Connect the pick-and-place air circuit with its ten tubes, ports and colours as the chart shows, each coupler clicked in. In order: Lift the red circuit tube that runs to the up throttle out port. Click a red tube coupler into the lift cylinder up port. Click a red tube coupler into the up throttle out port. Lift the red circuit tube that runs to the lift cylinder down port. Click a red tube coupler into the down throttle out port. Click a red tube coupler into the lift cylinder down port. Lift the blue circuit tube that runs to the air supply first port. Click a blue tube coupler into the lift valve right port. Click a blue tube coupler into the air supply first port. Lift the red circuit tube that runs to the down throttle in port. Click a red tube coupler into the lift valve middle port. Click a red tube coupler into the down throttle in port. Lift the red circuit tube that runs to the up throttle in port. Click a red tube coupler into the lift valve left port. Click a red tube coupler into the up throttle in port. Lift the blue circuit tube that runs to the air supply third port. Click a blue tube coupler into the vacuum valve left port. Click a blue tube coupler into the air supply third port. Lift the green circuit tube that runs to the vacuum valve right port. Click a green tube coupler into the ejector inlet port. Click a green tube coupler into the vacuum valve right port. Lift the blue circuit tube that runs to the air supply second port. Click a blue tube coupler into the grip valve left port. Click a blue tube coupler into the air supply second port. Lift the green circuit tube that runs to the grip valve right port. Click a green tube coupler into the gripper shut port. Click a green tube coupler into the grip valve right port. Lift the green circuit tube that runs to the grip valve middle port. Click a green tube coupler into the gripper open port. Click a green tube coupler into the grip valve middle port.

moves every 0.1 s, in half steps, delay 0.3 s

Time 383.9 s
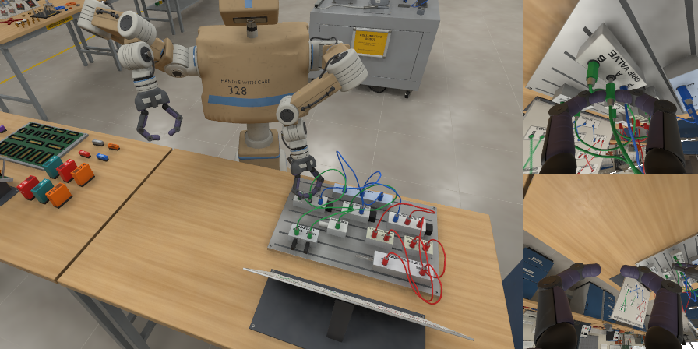C543 R422638442515596474587499548026t500479630i500521630e375571502 L533699435523589460585502552007t500512630i500488630e556602467

L501508503
hold
hold
L501510503498500499500
L501518503496500500500
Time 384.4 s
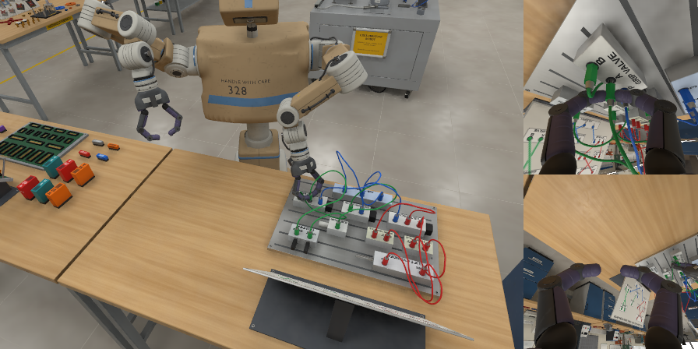C543 R422638442515595474587499548026t500479630i500521630e375571502 L533701435523589460585502552007t500512629i500488630e556603466

L502520501
L502520501
L502522501
L502518501
L502518501
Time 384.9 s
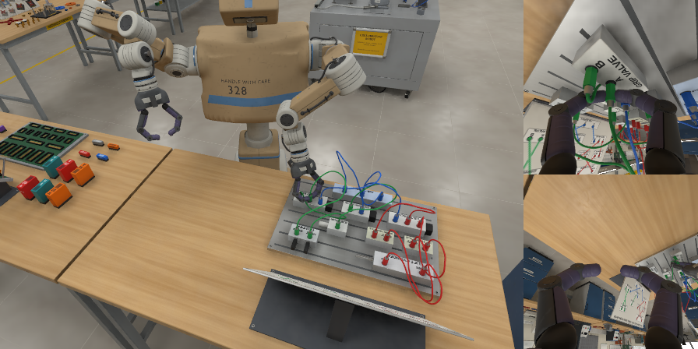C543 R422638442515595474587499548026t500479630i500521630e375571502 L533703435523588458585503552007t500512629i500488630e555605466

hold
L501510503
L501504503
L501498503
L501496503
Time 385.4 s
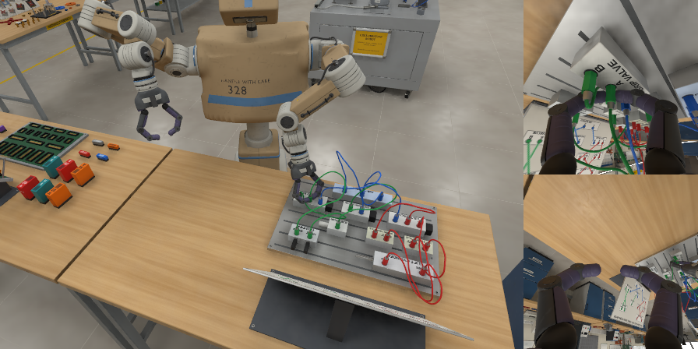C543 R422638442515595474587499548026t500479630i500521630e376571502 L533704435523588458585503552008t500513629i500488629e555606466

L501496503
L501496503
hold
hold
hold
hold
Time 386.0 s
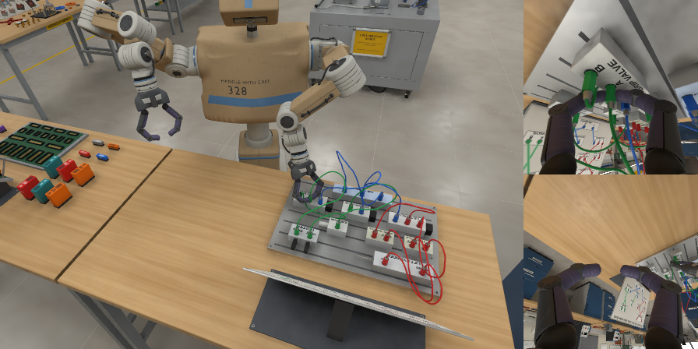C543 R422638442515596474587499548026t500479630i500521630e375571502 L533704435523588458585503552007t500512630i500488630e555605466

L503496504
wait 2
Li500525483
Lt500490493i500517489
Lt500501498i500502496
Lt500510500i500490500
Lt500512501i500488501
Lt500510502i500488502
Lt500504500i500491501
hold
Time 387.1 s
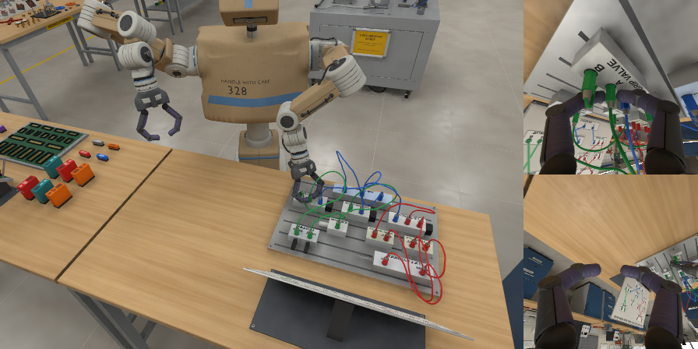C543 R422638442515596474587499548026t500479630i500521630e375570502 L533703435523588458585503552022t500520630i500482630e555605466

Lt500499499i500496500
Lt500499500i500498500
Li500499500
Li500501500
L503494504i500502500
L496474512i500503500
L490452524
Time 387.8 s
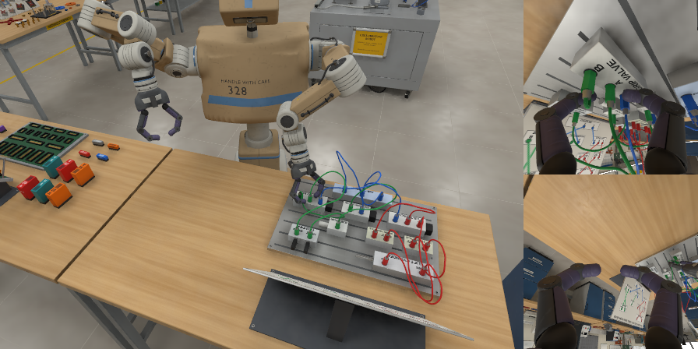C543 R422638442515596474587499548026t500479630i500521630e375570502 L533703435523588458585503552034t500524630i500473631e555605466

L482432536503510499500i500502500e496440516
L480416544505524498500i500502500e496412529
L478408547507534499500i500502500e514406539
L479404550509540500500e532416543
L485398542510542498500
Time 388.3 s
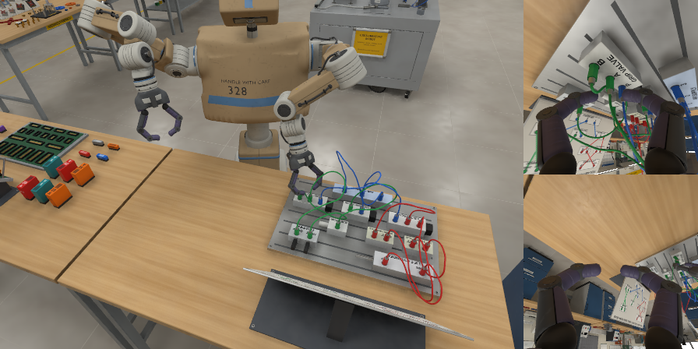C543 R422638442515596474587499548026t500479630i500521630e375570502 L530692441520588458588502547031t500523630i500476631e554592470

L493396530512542499500
L507390517512544499500
L521392504512544499500
L540398491512546499500
L560410479509546500500e598492559
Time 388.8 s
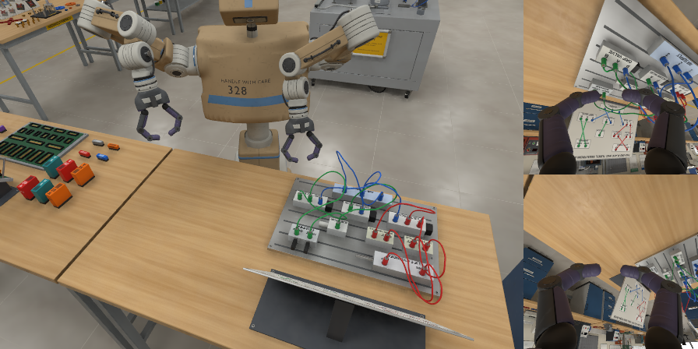C543 R422638442515596474587499548026t500479630i500521630e375570502 L526666451506591460599499512029t500523630i500477631e569572483

L580432471509544500500e590506553
L591448468509542500500
L582460472507538499500
L565464479505534498500
L534476491504520497500
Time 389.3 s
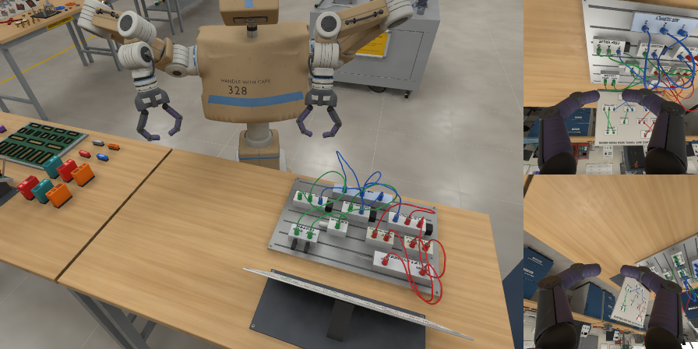C543 R422638442515595474587499548026t500479630i500521630e375570502 L540644446491595469596500471029t500523630i500477631e595571497

L510490498
hold
hold
hold
hold
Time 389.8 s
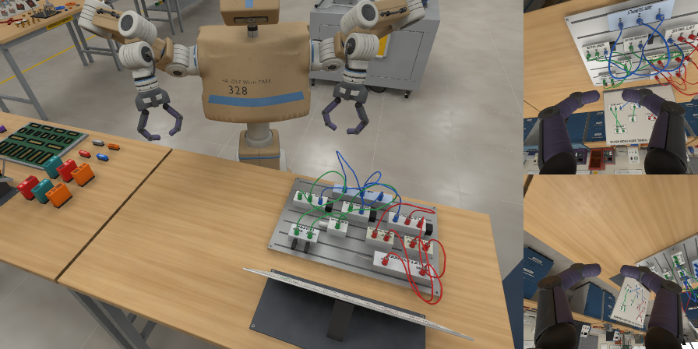C543 R422638442515596474587499548026t500479630i500521630e375570502 L552638442486596475588501453029t500523630i500477631e599572500

L499498502
hold
hold
hold
hold
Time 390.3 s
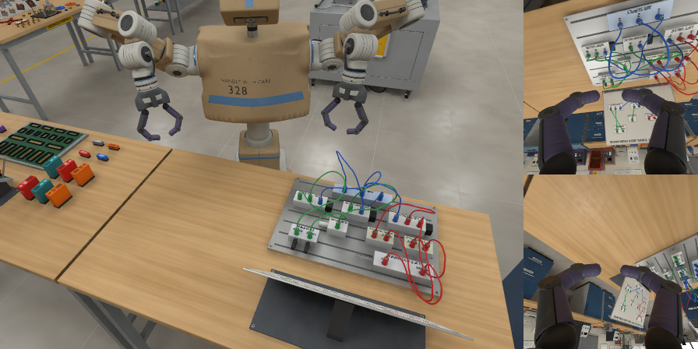C543 R422638442515596474587499548026t500479630i500521630e375570502 L551638442486596474588500453029t500523630i500477631e599572500

hold
hold
hold
hold
hold
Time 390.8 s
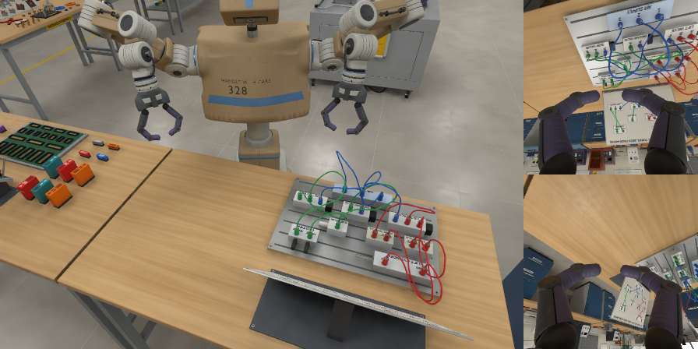C543 R422638442515596474587499548026t500479630i500521630e375570502 L551638442486596474588500453029t500523630i500477631e599572500

done
